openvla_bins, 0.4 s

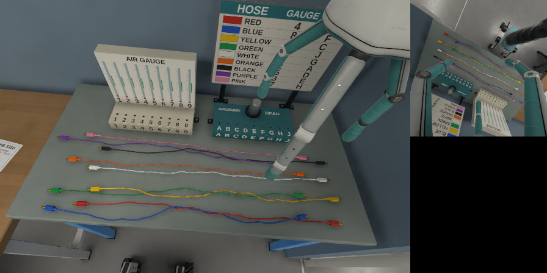R 130 -10 297, -6 53 84, -100 -10 -2, 148, tips 0 -80 203, 70 40 203, -70 40 203. Base. Camera 692, 6 -53 -84

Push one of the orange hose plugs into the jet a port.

128 128 128 128 128 128 67 128 158 125 103 114 126 153 114 126 128 128 128
